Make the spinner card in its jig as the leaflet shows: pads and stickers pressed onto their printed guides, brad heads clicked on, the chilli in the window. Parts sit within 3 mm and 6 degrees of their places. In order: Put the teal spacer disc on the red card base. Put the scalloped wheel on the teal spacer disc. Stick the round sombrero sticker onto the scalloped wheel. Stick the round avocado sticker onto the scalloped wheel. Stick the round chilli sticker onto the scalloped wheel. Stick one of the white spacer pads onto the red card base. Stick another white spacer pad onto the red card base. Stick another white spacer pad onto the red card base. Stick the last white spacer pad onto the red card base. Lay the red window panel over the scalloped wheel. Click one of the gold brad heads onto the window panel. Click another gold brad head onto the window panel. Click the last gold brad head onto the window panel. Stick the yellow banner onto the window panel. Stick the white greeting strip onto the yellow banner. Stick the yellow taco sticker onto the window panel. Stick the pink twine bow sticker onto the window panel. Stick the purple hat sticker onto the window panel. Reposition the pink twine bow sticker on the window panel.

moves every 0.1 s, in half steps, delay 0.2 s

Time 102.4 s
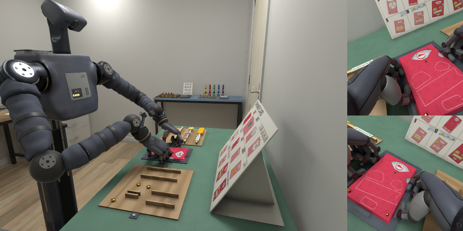C514 R481602461496594535599509488017t517524606i517569608m507544575r490540566l479539560e404572389 L495603492495594466404504526017t519475606i517430607m506457574r490459566l478461560e442555589

Ri500501500 Lt499500500
R500500498 L500500500t497501500
Lt497501500
Lt497501500
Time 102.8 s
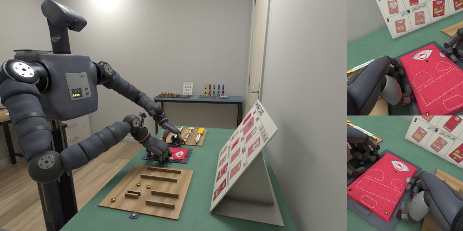C514 R481602461495594535599510488017t517524606i517569608m507544575r490540566l479539560e404572389 L495603492495594466403504526017t521475606i517430607m506457574r490459566l478461560e442555590

Lt498501500i500499500
R500492500 L500492500t499501500
R500480500t500501500i500498499 L500482500
R497462490498500500500t500505500i500495500 L502466504
R492448475496498498500 L505452510
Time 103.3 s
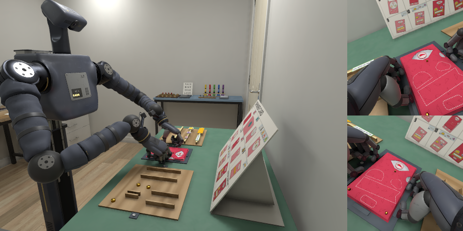C514 R481602460495594535599510488017t517524606i517570608m507544575r490540566l479539560e404572389 L495603492495594466403504526018t517476606i517430607m506457574r490459566l478461560e442555589

R483454443490496497500i500495500e494468452 L521448528506500499500
R472472410482492498500i500497500 L539454553510500499500
R466488387478490496500t500501500 L557472573514498497500
R463496379476490496500 L566488586516498497500
